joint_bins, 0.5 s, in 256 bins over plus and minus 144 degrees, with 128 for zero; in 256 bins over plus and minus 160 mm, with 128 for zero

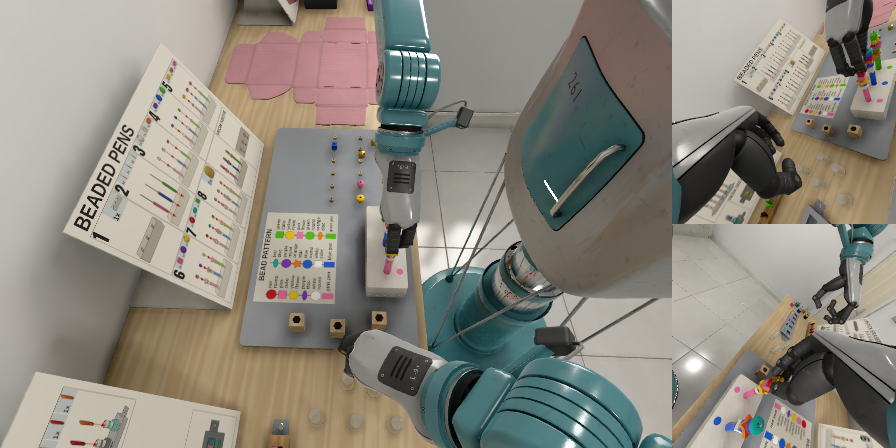R joints 87 13 -98 104 74 -46 10, 361 97 174, 0 -1 -100, 9 100 -1, 7, tips 15 35 124, 24 56 125, 7 58 125. L joints 83 88 -90 130 73 -46 16, 393 311 212, 0 -1 -100, -86 51 0, 13, tips 17 -27 106, 17 -66 107, 6 -44 74. Torso joints 358. Base. Camera 438 398 660, 2 -55 -84, -100 -3 -1

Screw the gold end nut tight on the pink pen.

121 121 131 135 99 95 186 0 128 128 128 128 128 128 128 128 128 128 128 128 128 128 128 128 35 128 128 128 128 128 128 128 128 128 128 128 128 128
